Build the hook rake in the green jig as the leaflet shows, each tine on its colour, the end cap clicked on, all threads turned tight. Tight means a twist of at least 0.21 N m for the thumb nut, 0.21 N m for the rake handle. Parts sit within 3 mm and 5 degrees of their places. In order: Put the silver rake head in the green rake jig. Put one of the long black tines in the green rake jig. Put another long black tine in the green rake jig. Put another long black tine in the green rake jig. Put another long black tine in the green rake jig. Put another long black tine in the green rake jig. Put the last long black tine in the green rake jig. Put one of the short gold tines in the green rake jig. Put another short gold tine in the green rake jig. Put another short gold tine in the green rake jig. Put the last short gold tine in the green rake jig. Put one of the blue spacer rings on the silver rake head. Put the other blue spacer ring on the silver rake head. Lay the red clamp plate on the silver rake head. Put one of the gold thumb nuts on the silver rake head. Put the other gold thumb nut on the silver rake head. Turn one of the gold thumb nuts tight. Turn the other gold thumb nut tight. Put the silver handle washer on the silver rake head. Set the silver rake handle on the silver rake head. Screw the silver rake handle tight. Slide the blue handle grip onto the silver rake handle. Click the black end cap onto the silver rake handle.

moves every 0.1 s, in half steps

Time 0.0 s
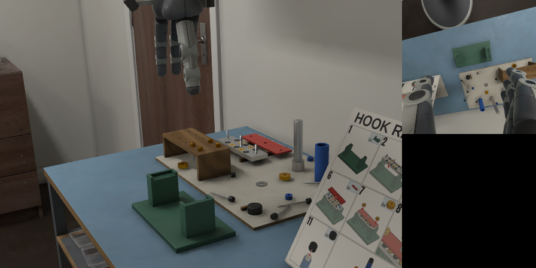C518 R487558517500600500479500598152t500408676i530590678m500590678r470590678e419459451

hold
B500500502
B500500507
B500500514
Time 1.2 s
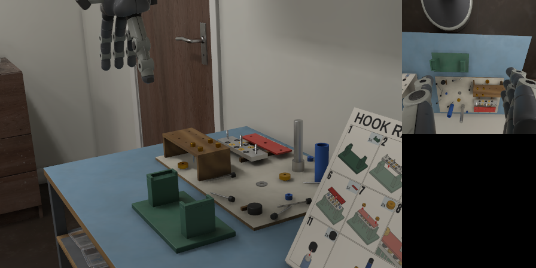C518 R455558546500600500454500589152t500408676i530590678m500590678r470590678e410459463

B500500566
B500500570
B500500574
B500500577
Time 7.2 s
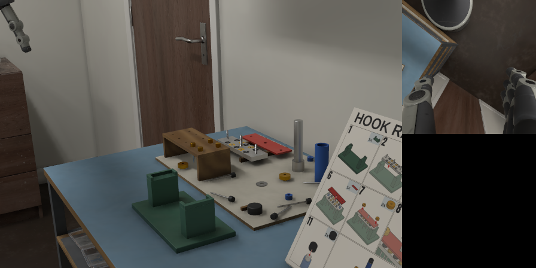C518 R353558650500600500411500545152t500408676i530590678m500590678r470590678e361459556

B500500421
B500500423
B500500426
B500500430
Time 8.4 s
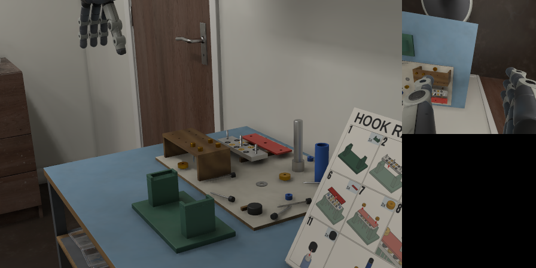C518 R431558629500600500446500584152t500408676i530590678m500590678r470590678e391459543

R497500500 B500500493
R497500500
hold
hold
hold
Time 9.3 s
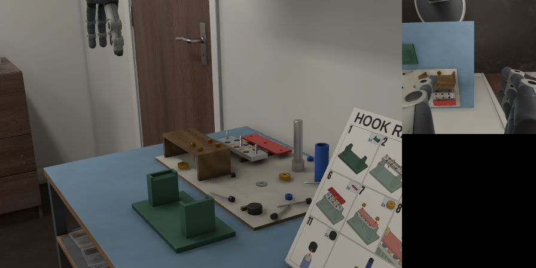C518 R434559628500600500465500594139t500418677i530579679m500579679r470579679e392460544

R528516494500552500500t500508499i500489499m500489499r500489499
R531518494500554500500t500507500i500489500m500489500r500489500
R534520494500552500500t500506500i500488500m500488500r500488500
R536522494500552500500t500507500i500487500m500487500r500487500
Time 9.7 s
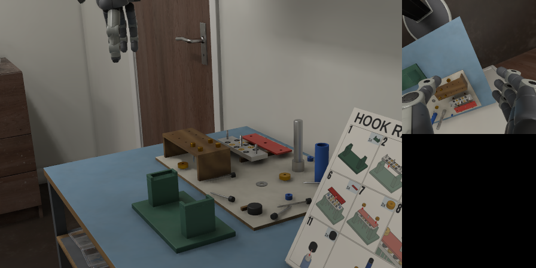C518 R441563627500600499505501600118t500426676i530567678m500567678r470567678e393462547

R536522494501552498500t500507500i500488500m500488500r500488500
R536522494501554498500t500508499i500488500m500488500r500488500
R536524494500554500500t500509499i500488500m500488500r500488500
R536524494500552500500t500510500i500488500m500488500r500488500
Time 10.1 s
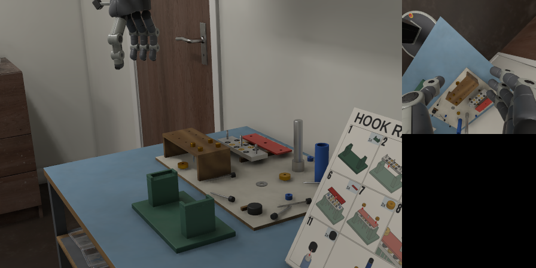C518 R449568625500600499546501589095t500434676i530552678m500552678r470552678e396465550

R536526494501552498500t500511500i500488500m500488500r500488500
R536524494501552498500t500511500i500495500m500495500r500495500
R536524494500552500500t500511500i500495500m500495500r500495500
R536526494500552500500t500510500i500496500m500496500r500496500
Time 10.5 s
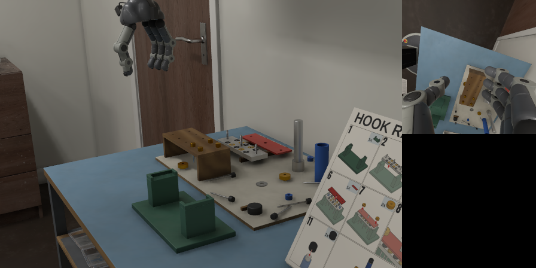C518 R457574624500600499577501563074t500446676i530543678m500543678r470543678e399468554

R536526494501552498500t500512500
R536524494501554498500t500502500i500498500m500498500r500498500
R536526494500554500500t500510499i500493499m500493499r500493499
R539526493500552500500t500505500i500499500m500499500r500499500
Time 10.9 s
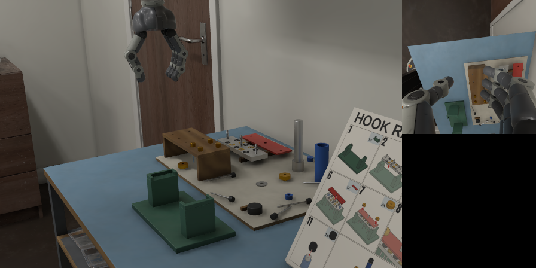C518 R464579623500600500595500531063t500453676i530539678m500539678r470539678e401473558

R539526493501552498500t500510498i500496499m500496499r500496499
R536526494501554498500t500502500i500503500m500503500r500503500
R536526494501552498500
R538526492501552498500
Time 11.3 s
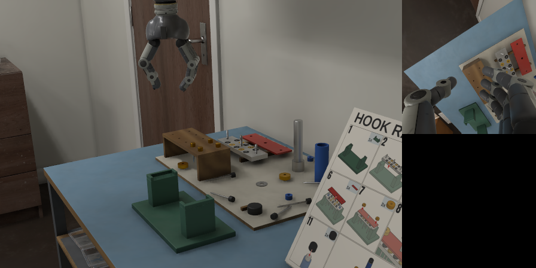C518 R474585621500600500599500486054t500460675i530538678m500538678r470538678e405478562

R539526493501554498500
R536526494500552500500
R536528494500552500500
R538528492501554498500
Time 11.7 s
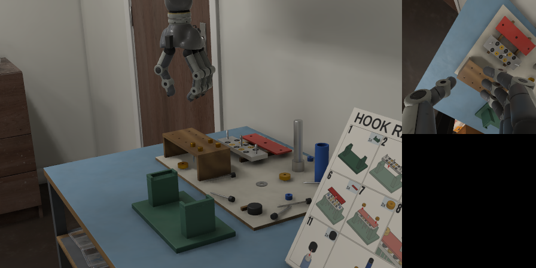C518 R482591620500600500585500447056t500459676i530539678m500539678r470539678e408485566

R536526494501552498500
R536526494500552500500
R536526494500554500500
R538526495501552498500
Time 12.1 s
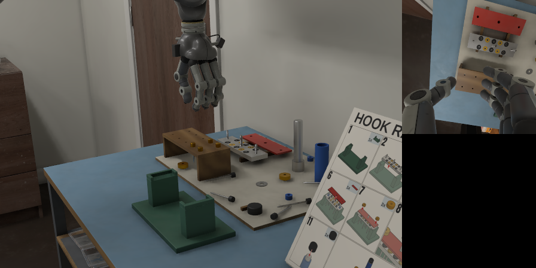C518 R490597618499600500556500417056t500459676i530539678m500539678r470539678e412492570

R536526494501552498500e513538519
R536528494500552500500
R535528495500552500500
R536526494501554498500
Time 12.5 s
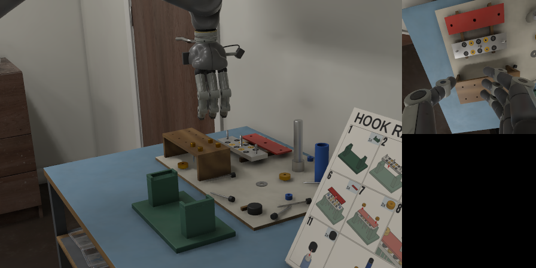C518 R498603617499600500518500402056t500459676i530539678m500539678r470539678e417502573

R535526492501554498500
R533526494501552498500
R535526495500552500500
R534526494500552500500
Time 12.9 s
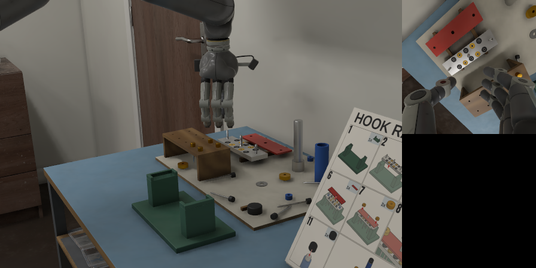C518 R506609616499600500477500403056t500459676i530539678m500539678r470539678e422511575

R533526494501552498500
R531526494501554498500
R529524496500554500500
R529524496500552500500
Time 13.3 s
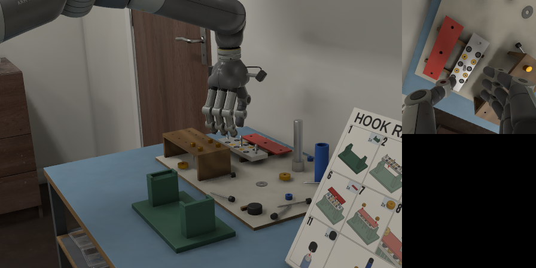C518 R513615615499600500439500421056t500459676i530539678m500539678r470539678e427521574

R527524496501550498500
R521520497501548498500
R514514496500540500500
R508510499500528500500
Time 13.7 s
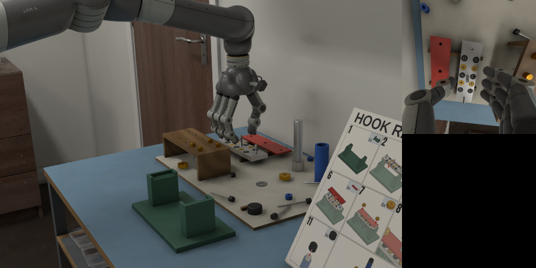C518 R518619614500600500415500447056t500459676i530539678m500539678r470539678e431529572

R503506500500514500500
hold
hold
R500514500501500498500
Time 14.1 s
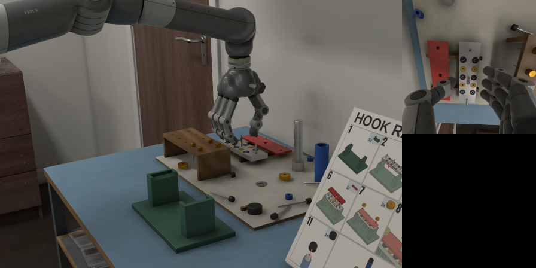C518 R518620614499600500412500453056t500459676i530539678m500539678r470539678e431530572

R499530502
R496536502
R497532500
R500524500
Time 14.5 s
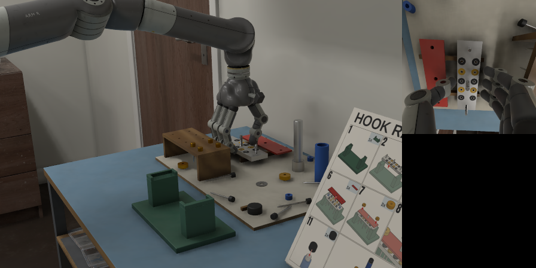C518 R518627614500600500412500453056t500459676i530539678m500539678r470539678e431533573

R500518500
R500510500
hold
hold
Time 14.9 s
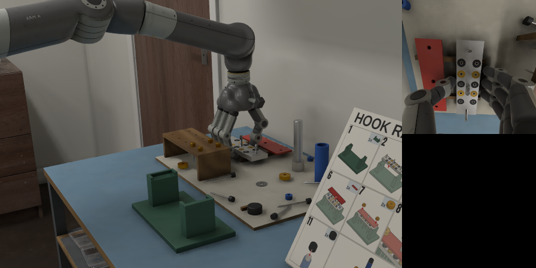C518 R518629614500600500412500453056t500459676i530539678m500539678r470539678e432534573

R500500500
Rt500504500i500497500m500497500r500497500
Ri500496500m500496500r500496500
Rt500505500
Rt500499500i500496500m500496500r500496500
Rt500499500i500496500m500496500r500496500
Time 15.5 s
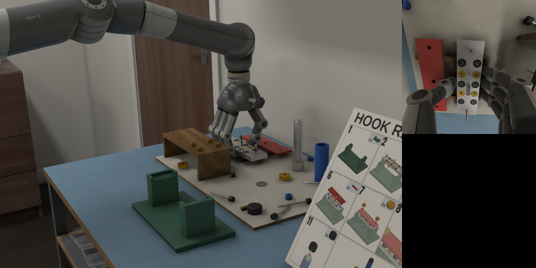C518 R518629614500600500412500453050t500462676i530536678m500536678r470536678e432534573

Ri500496500m500496500r500496500
Ri500496500m500496500r500496500
Ri500501500m500501500r500501500
Rt500508499i500498500m500498500r500498500
Rt500516497i500495499m500495499r500495499
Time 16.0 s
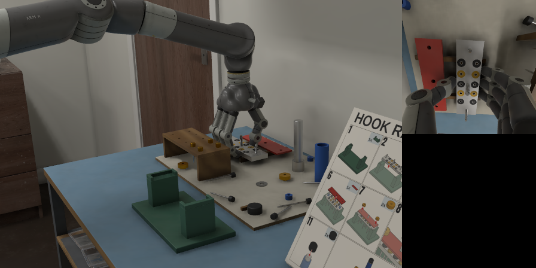C518 R518629614500600500412500453047t500462676i530533678m500533678r470532678e432534573

Rt500520495i500491498m500491498r500491498
Ri500490498m500490498r500491498
Rt500519495i500488498m500488498r500489498
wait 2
R500474500i500489497m500489497
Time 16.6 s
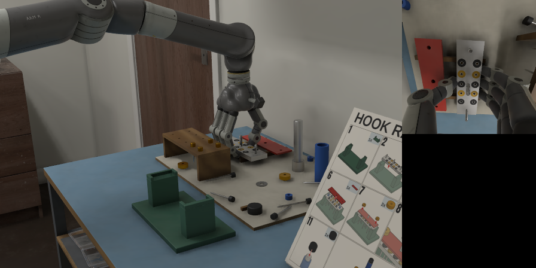C518 R518629614500600500412500453044t500464676i530532678m500532678r470532678e432534573

R500448500
R500430500
R498428496
R491438477
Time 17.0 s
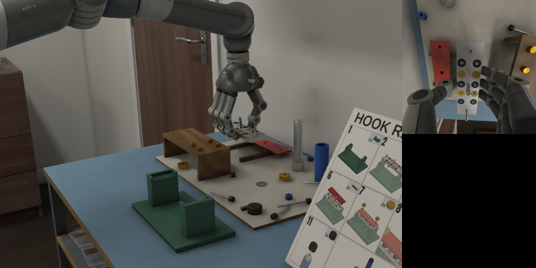C518 R518617614500600501412501453044t500464676i530531678m500531678r470532678e430526573

R481454451
R472466427
R465474414
R461480406497502500500
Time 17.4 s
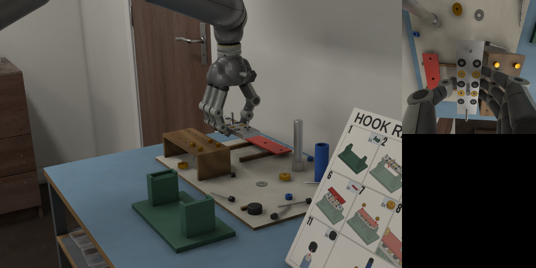C518 R511609597501600501412501453044t500464676i530531678m500531678r470532678e421509574

R460484400e461438494
R459488399499500502500
R457490400
R462492399
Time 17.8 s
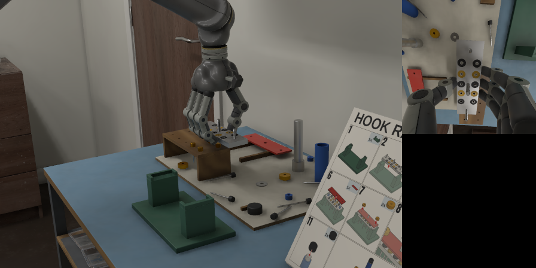C518 R503607577501600501412501453044t500464676i530531678m500531678r470532678e413494571

R462494399
R460496400
R459496399
R459498399
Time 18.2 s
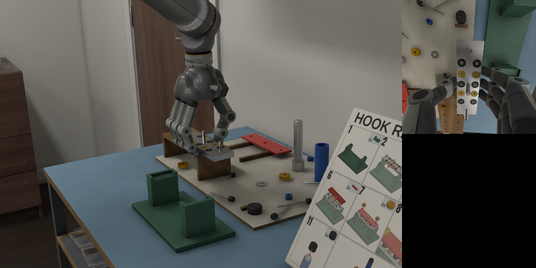C518 R493606552501600501412501453044t500464676i530531678m500531678r470532678e411484564

R462500399
R462502399
R460502400
R463504410
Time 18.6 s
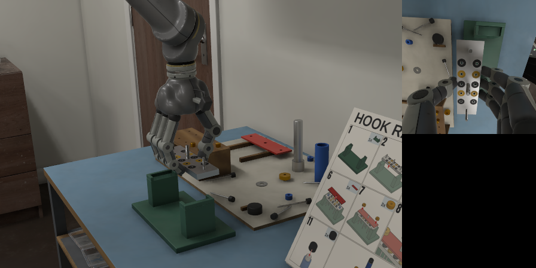C518 R484607530500600501412501453044t500464676i530531678m500531678r470532678e411476555

R470506423
R479512449
R489516473
R495512491
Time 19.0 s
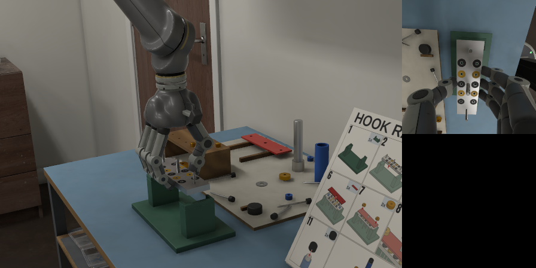C518 R480610520500600501411501453044t500464676i530531678m500531678r470532678e413474550

R498504496500502500500
hold
hold
R500500503498500506500
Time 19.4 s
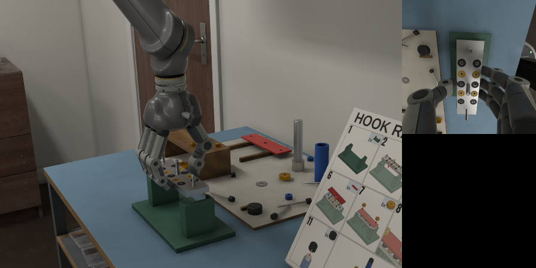C518 R480610520500600501411500454044t500464676i530531678m500531678r470532678e414474550

R501504506495500512500
R501508506496500515500
R500508503497500513500
R500506500498500509500
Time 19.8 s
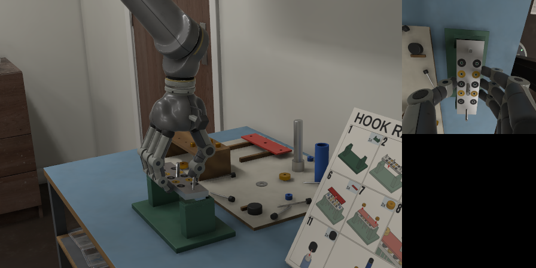C518 R480612521491600498412491454044t500464676i530531678m500531678r470531678e417479553

R501508498
R501504498
R501500496
R500500497498500499500
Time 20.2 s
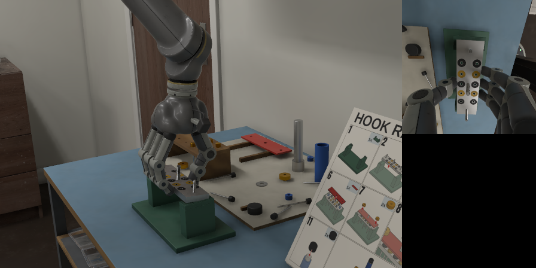C518 R480614520489599497412489454044t500464676i530531678m500531678r470532678e419481554

R500502500497500497500
R500502500497500497500
R500500500
R502498501
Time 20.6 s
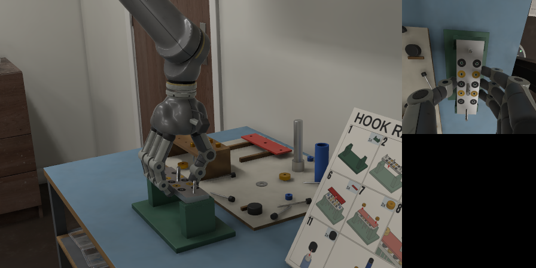C518 R480614520490599496412489455044t500464676i530531678m500531678r470532678e418481555

R503498503
R502500501502500494500
R500500500506500489500
R500500500507500488500
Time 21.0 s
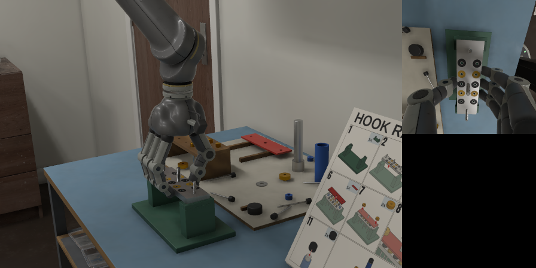C518 R480615521495600498411495454044t500464676i530532678m500532678r470532678e418480554

R499502502506500489500
R499502502504500493500
R499502502
R500502500
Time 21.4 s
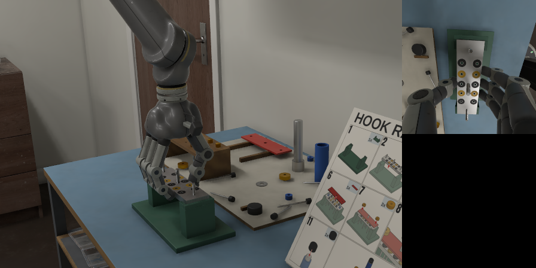C518 R480615521500600500411500454044t500464676i530532678m500532678r470532678e417477552

R500502500
hold
R498500499
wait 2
R500502500t500514497i500492498m500492498r500491498
Rt500505499i500497499m500497499r500497499
Rt500499500i500501500m500501500r500501500
Rt500498500i500502500m500502500r500502500
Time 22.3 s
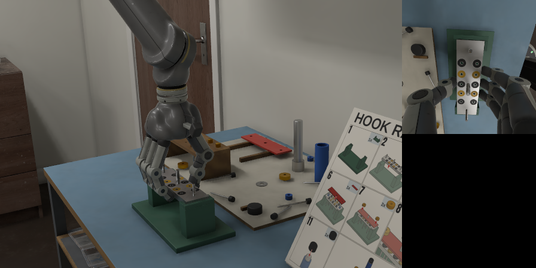C518 R480616521499600500411500454048t500462676i530533678m500533678r470533678e417478552

Rt500497500i500503500m500503500r500503500
Rt500496500i500504500m500504500r500504500
Rt500492500i500508500m500508500r500508500
Rt500495500
Rt500497500
